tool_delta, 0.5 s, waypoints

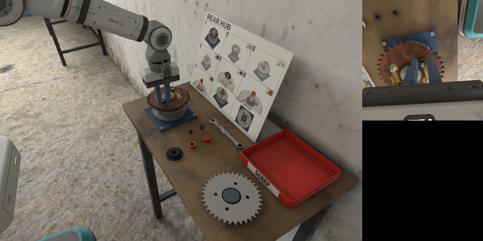R -83 508 710, 0 100 0, -92 0 -39, 18. Base. Camera 605, -3 65 76, 100 4 0

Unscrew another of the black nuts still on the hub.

R500500501500500489491 B500500500
